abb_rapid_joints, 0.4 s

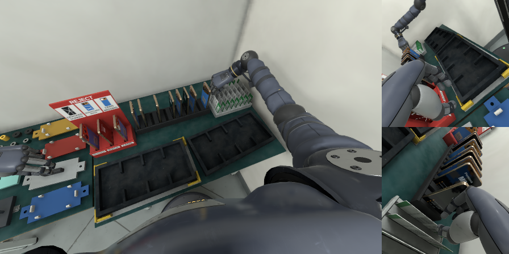R joints 44 35 -25 58 82 -85 -100, 613 -314 114, 25 5 -97, -6 100 4, 4, tips 15 33 125, 16 61 126, 6 44 74, -10 41 66, -22 39 60. L joints 60 89 -75 97 136 -77 -102, 366 400 211, 1 -17 -99, 11 98 -17, 28, tips 15 -26 125, 23 -68 125, 6 -68 125, -10 -40 66, -21 -39 60. Torso joints 778. Base. Camera 116 -20 674, 50 -15 -85, -29 -96 0
T_ROB_R: MoveAbsJ [44.2,35.1,-24.6,57.7,82.1,-84.6,-99.9], vmax, fine, tool0;
T_ROB_R: g_MoveTo 4.3;
T_ROB_R: Set_thumb [14.6,32.8,124.5];
T_ROB_R: Set_index [15.6,60.6,125.6];
T_ROB_R: Set_middle [6.2,43.6,74.2];
T_ROB_R: Set_ring [-10.1,40.5,65.7];
T_ROB_R: Set_little [-21.6,39.0,59.7];
T_ROB_L: MoveAbsJ [59.5,89.5,-75.3,97.1,135.9,-76.9,-101.7], vmax, fine, tool0;
T_ROB_L: g_MoveTo 27.6;
T_ROB_L: Set_thumb [15.4,-25.7,124.6];
T_ROB_L: Set_index [23.4,-68.2,125.2];
T_ROB_L: Set_middle [5.8,-68.3,125.1];
T_ROB_L: Set_ring [-9.5,-40.1,65.8];
T_ROB_L: Set_little [-20.8,-39.0,59.8];
Set_torso [777.6];
Set_base [0.0,0.0,0.0];

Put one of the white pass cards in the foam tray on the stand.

T_ROB_R: MoveAbsJ [44.5,34.5,-24.8,55.9,81.8,-84.0,-101.0], vmax, fine, tool0;
T_ROB_R: Set_thumb [14.4,32.9,124.5];
T_ROB_R: Set_index [15.1,61.1,125.9];
T_ROB_R: Set_middle [6.1,43.5,74.0];
T_ROB_R: Set_ring [-9.7,40.5,66.2];
T_ROB_R: Set_little [-21.1,39.0,59.7];
T_ROB_L: MoveAbsJ [59.5,89.4,-75.3,97.0,135.9,-76.9,-101.7], vmax, fine, tool0;
T_ROB_L: g_MoveTo 27.9;
T_ROB_L: Set_thumb [15.3,-25.7,124.6];
T_ROB_L: Set_index [23.4,-68.3,125.2];
T_ROB_L: Set_middle [5.8,-68.1,125.0];
T_ROB_L: Set_little [-20.6,-39.0,59.9];
